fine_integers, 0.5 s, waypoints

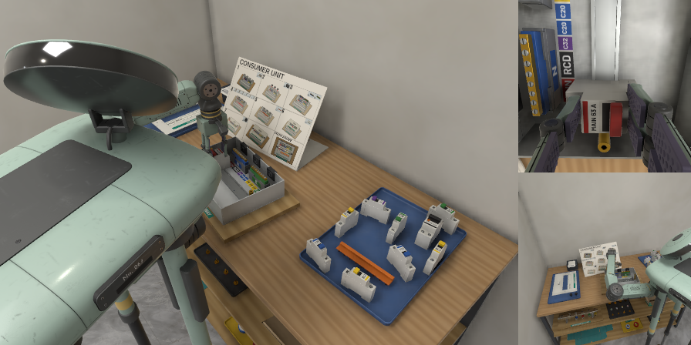R 598 157 99, 1 0 -100, -90 44 0, 44. Base. Camera -183 -508 829, 65 42 -63, 51 -86 -4
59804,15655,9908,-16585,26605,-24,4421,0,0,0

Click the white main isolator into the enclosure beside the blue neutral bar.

59813,15656,10007,-16618,26665,-8,5541,5,11,0
